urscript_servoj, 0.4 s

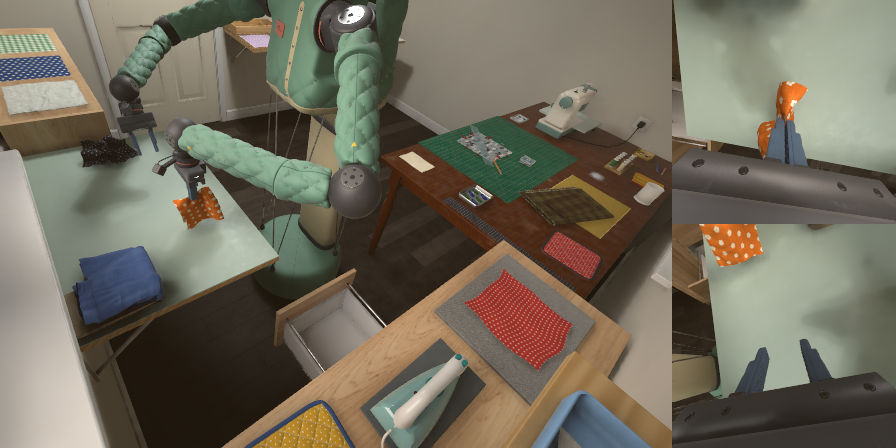R joints 45 52 -68 114 82 -56 -33, 634 -118 924, 0 60 -80, 99 -9 -7, 44. L joints 61 53 -84 122 66 -84 70, 599 203 946, 0 0 -100, 2 -100 0, 2. Torso joints 836. Base. Camera 837 1037 1663, -53 -50 -69, -78 61 16
servoj([0.7854, 0.9069, -1.1925, 1.9983, 1.4293, -0.9858, -0.5689]) # right
rq_move(153) # right
servoj([1.0637, 0.9330, -1.4588, 2.1373, 1.1476, -1.4742, 1.2252]) # left
rq_move(250) # left
set_torso([0.836])
set_base([0.000, 0.000, 0.0000])

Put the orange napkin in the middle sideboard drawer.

servoj([0.7864, 0.9062, -1.1923, 1.9971, 1.4305, -0.9871, -0.5691]) # right
servoj([1.0713, 1.0810, -1.4557, 2.2051, 1.1868, -1.4387, 1.1455]) # left
rq_move(255) # left
set_base([0.000, 0.000, -0.0005])
